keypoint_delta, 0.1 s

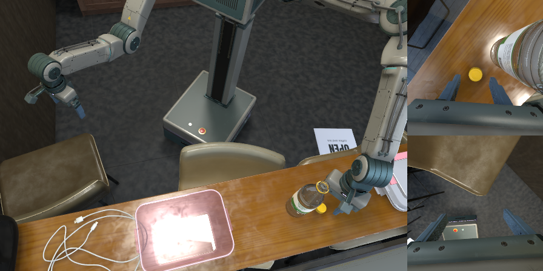R -429 891 590, 0 100 0, -85 0 52, 110. L 424 822 235, -9 99 -10, -75 0 66, 56. Camera 1836, 6 87 48, 100 -7 0

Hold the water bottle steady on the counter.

R500500500500500500500500500 L498516498507500493492500506
